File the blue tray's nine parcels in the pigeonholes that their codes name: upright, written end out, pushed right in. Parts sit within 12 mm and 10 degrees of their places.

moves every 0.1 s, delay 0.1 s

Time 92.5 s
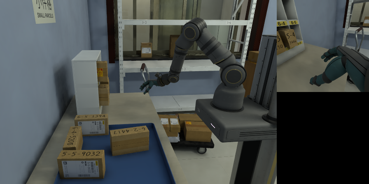C520 R506608539428567484473494596059t512503605i518576605m504575605e562512485

R482507430500502502500
R485504429
R487501428499501501500
R490497428e510492459
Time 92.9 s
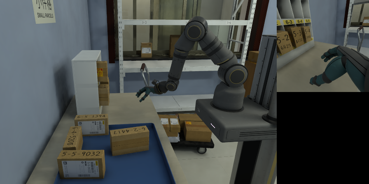C520 R501609518427566485475494597059t512503605i518576605m504575605e561511475

R492493429498501501500e515490460
R495489428
R498487428498500500500
R499487429498500500500
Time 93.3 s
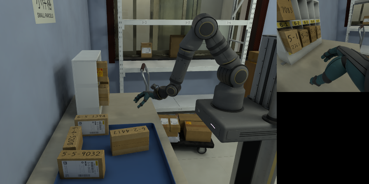C520 R499607494426565485475495597059t512503605i518576605m504575605e565508462

R501488429497500500500
R501489429
R501490428497500500500
R501492428
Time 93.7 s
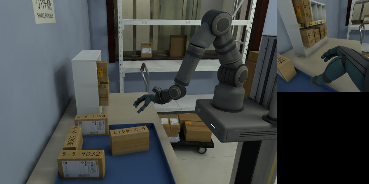C520 R499603469426565483475497597059t512503605i518576605m504575605e574504453

R502493428498500500500
R502494429
R503495432
R502497443499499500500
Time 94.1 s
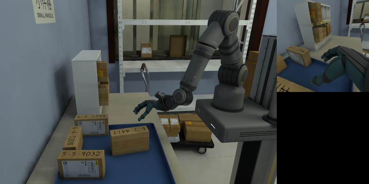C520 R500600445426564482475499597059t512503605i518576605m504575605e578505446

R502499457
R501500475
R500500488499500500500
hold
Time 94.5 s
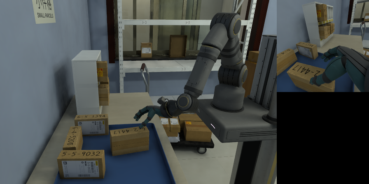C520 R501600431426564481475500597059t512503605i518576605m504575605e578507441

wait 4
R499499502
hold
hold
hold
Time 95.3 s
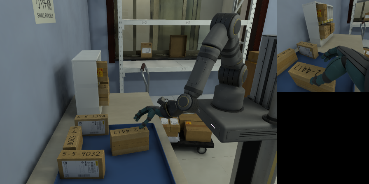C520 R501600431426564481475500597059t512503605i518576605m504575605e578507441

hold
R495508500
R492516500500499500500
R490525499
R492529500i500498500m500498500
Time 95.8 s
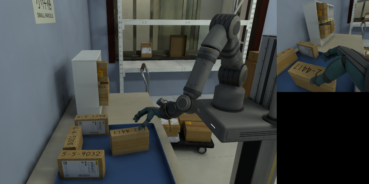C520 R499602430426564480474500597059t512503605i518576605m504575605e577508440

R495529500m500499500
R497526500t501507500i500494500m500497499
R499521500t500502500i500497500m500497500
R500517501t500502499i500496500m500495500
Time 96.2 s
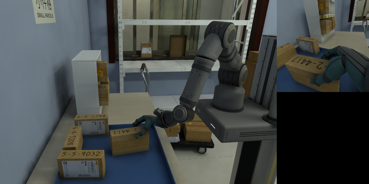C520 R497611430426564480474500597056t513505605i518573605m504573605e572515435

R500511501t500502499i500495500m500495500
R500506501i500495500m500495500
Rt500505500i500495500m500495500
Rt500501500i500499500m499500500
